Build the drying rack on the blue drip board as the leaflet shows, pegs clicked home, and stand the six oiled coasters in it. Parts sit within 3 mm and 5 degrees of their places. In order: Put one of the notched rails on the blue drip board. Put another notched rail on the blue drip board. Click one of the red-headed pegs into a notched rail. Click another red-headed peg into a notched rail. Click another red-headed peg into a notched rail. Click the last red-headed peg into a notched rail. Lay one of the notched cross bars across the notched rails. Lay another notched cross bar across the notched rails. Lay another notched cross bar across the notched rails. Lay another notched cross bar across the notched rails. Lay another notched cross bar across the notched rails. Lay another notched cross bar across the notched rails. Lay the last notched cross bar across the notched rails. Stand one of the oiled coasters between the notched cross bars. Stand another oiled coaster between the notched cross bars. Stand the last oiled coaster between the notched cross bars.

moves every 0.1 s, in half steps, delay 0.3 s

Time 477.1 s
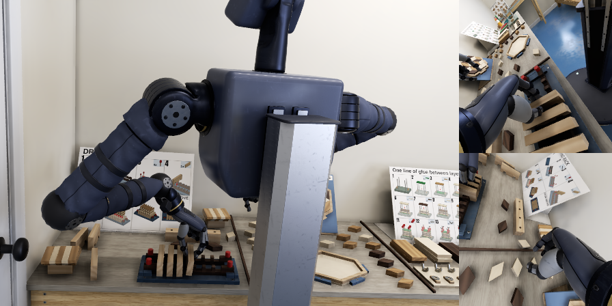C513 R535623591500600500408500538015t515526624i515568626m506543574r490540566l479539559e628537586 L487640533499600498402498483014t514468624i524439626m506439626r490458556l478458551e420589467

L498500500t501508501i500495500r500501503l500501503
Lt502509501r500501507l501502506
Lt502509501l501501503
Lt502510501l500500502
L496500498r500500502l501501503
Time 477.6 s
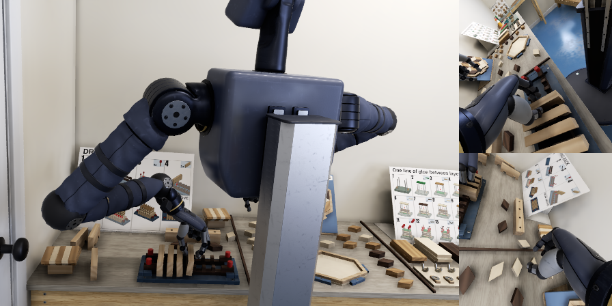C513 R535623591500600500408500538015t515526624i515568626m506543574r490540566l479539559e628537586 L487640533499600498402498483022t514470623i524433626m507433625r490459559l478460553e420589467

L496494500498498502500t501510502r500500502
L492480506498494502500t501511502r500500502e500500498
L484468514500484500500t501513502i500499500m500498500r500500502l500500501e496496494
L472466522500466500500l500499501
L460468528500450502500t499497500m500499500
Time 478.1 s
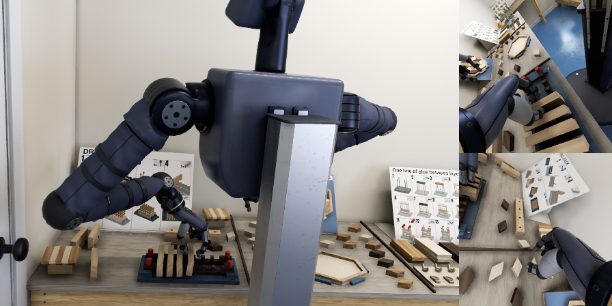C513 R535623591500600500408500538015t515526624i515568626m506543574r490540566l479539559e628537586 L487639533498600497402498482026t516473624i524432626m507433625r490459565l479461558e420589468

L454474524502440502500t499493499
L450482516502438502500t499492499
L448486512502438500500
L448488510500438500500
L446490506500438502500e518498450
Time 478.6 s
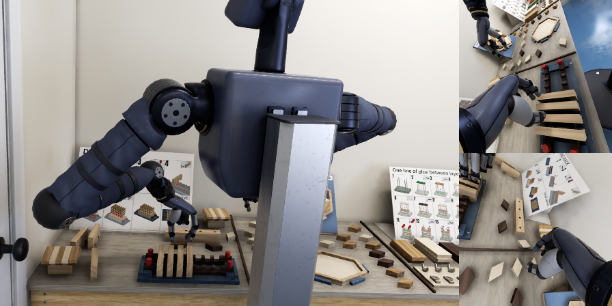C513 R534623591500600500408500538015t515526624i515568626m506543574r490540566l479539559e628537586 L477631539499600497418497443032t515478625i524431626m507431625r490459566l479461559e418586461

L446492502500438502500
L448494500500438502500
L448496498500436502500
L448498496500436502500
L448500494500438504500
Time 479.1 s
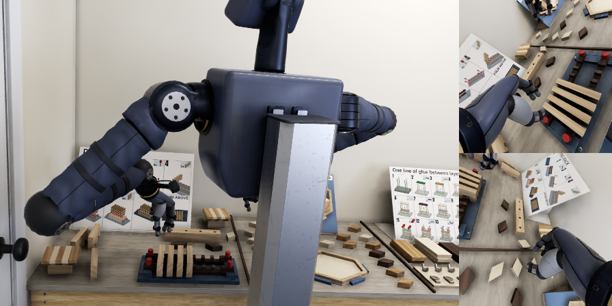C513 R534623591500600500408500538015t515526624i515568626m506543574r490540566l479539559e628537586 L462628541501600497465497406029t515476624i524431626m507431625r490459566l479461559e420583448

L448502494500438504500
L448502492500436502500
L450504490500436502500
L452504490500438502500
L452506488498438502500
